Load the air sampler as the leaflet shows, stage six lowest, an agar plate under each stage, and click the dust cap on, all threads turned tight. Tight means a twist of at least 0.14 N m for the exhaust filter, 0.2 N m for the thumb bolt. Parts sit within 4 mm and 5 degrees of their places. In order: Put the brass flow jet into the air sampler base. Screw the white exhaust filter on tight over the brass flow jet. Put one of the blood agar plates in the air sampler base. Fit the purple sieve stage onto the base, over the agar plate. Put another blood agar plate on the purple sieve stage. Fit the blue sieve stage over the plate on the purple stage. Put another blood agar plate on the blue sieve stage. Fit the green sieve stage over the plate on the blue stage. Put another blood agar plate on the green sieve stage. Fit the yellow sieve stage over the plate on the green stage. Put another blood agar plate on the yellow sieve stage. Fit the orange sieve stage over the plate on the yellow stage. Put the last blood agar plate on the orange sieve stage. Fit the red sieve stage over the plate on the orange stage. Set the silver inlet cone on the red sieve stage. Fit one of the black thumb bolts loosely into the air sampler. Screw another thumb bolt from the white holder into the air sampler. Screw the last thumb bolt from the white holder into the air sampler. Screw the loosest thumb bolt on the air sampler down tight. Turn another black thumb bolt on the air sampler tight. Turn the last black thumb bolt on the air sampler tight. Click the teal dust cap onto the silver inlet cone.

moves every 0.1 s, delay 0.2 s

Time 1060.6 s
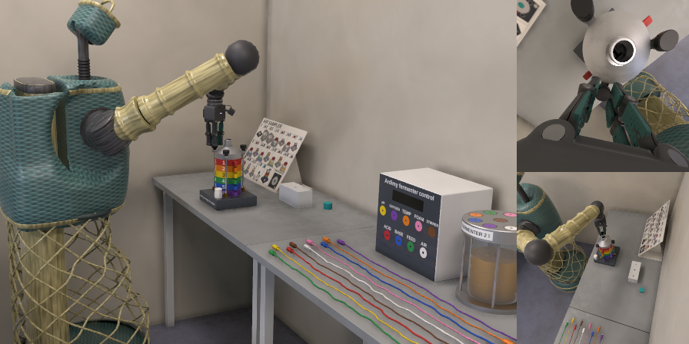C513 R461633936500600499437499422022e489540824

hold
hold
R500500500499500500510
R500500500499500500508
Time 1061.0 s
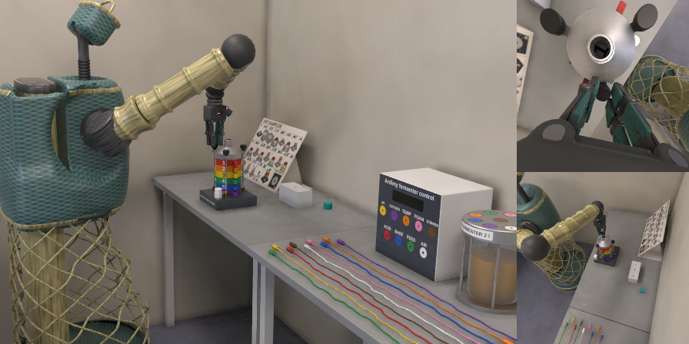C513 R461633936500600500419500441022e486535825

hold
hold
R500500500500495500500e504505499
R500499501501475500500e508513497
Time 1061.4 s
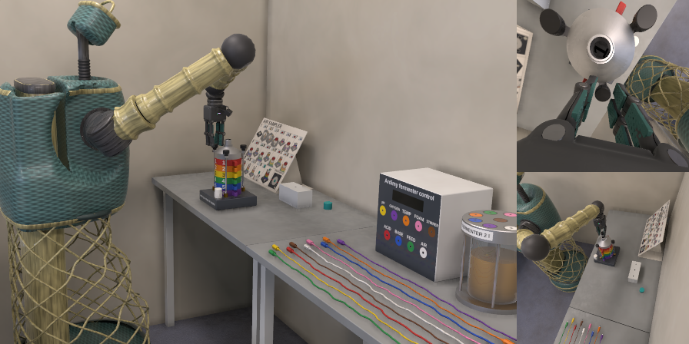C513 R461633936500600499419499441030e486535826

R500499500500456500500e512519496
R499499500500448500500e513522497
R500499501500446500500e512522497
R500500500500446500500e511522497
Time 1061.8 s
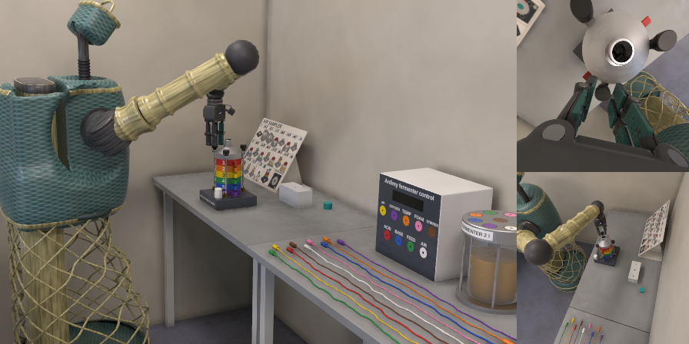C513 R461633936500600499453499412030e489539825

R500500500500447500500e510520498
R500500500500448500500e510519499
R500500500500449500500e509518499
R499500500500449500500e508518499
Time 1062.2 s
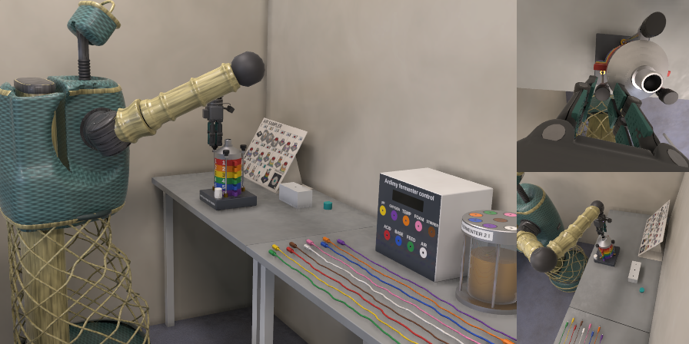C513 R461632936500600499532499405030e494549823

R499500500500449500500
R500500501500449500500e506515500
R500500501500449500500e507518500
R500501500500449500500e507518500
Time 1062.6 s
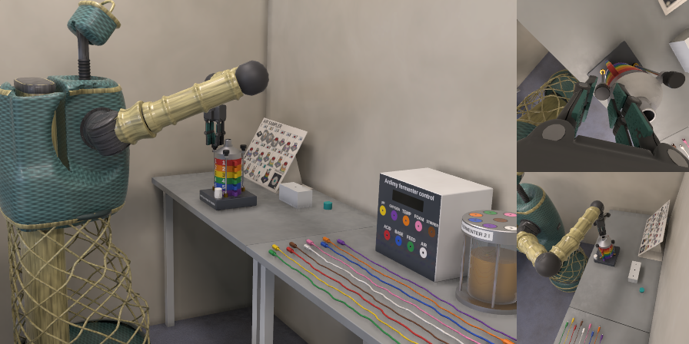C513 R461632936500600499589500455030e497556823

R500500500500449500500e506515500
R499500500500449500500e505514500
R500500500500449499500e504513500
R500500500500449500500e504514502
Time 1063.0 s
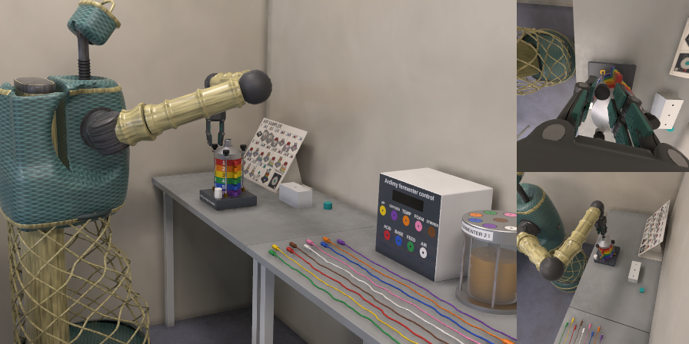C513 R461632936500600499595501531030e500564823

R500500500500449500500e505516501
R500500500500449500500
R500500500500449500500e503512501
R499500500500449500500e504515501
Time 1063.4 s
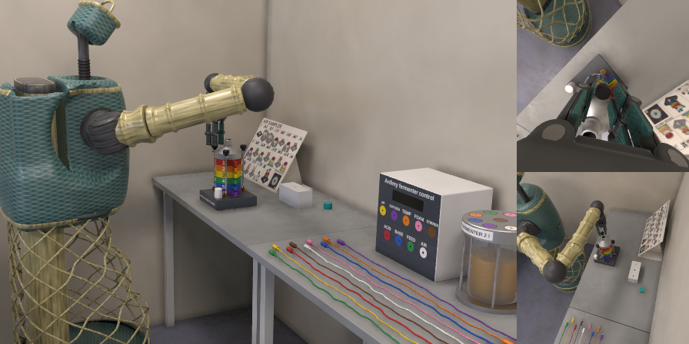C513 R461633936500600499546501589030e502570823

R499500500500449500500
R500500501500449500500e503512502
R500500501500449500500e503513502
R500500500500456500500e503512500
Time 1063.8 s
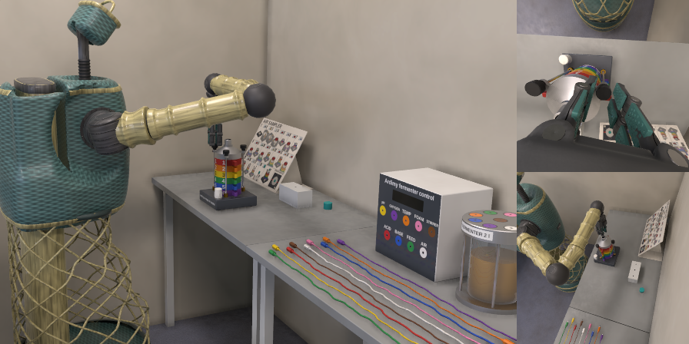C513 R461632936500600499470501596030e504575824

R500501500500475500500
R499502500
hold
hold
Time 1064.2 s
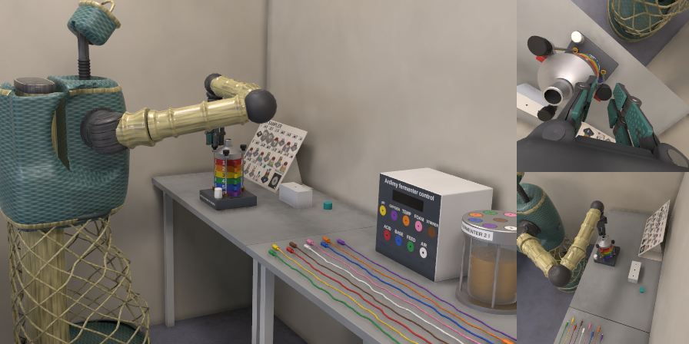C513 R461633936500600499427500569030e505580824

R500500500500500500484
hold
hold
hold
hold
